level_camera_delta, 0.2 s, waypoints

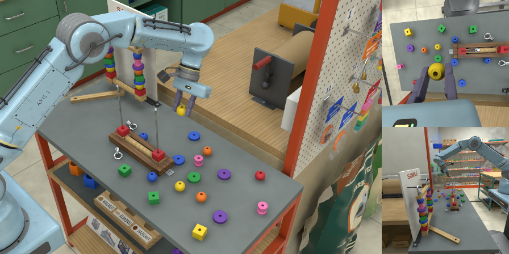R -25 715 922, -26 87 -41, -83 1 55, 30. Camera 963, 1 65 76, 100 -2 0

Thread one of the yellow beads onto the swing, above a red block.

R468484517499514501470
